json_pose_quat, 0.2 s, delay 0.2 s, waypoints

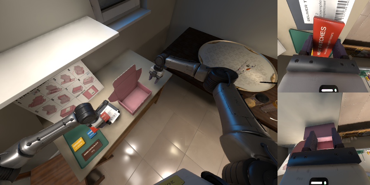R 585 -297 890, -14 27 -95, -88 -47 0, 44. L 419 156 903, 0 1 -100, -90 -44 0, 57. Base. Head -22 61. Camera 220 -24 1490, 44 -18 -88, -37 -93 0
{"right": {"position": [0.585, -0.297, 0.890], "rotation": [0.082, -0.847, 0.509, 0.132], "gripper": 0.044}, "left": {"position": [0.419, 0.156, 0.903], "rotation": [0.002, -0.850, 0.527, 0.002], "gripper": 0.057}, "base": [0.000, 0.000, 0.000], "head": [-0.383, 1.072]}

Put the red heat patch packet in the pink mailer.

{"right": {"position": [0.585, -0.299, 0.891]}, "left": {"position": [0.440, 0.039, 0.907], "rotation": [0.002, -0.857, 0.516, 0.002], "gripper": 0.054}}
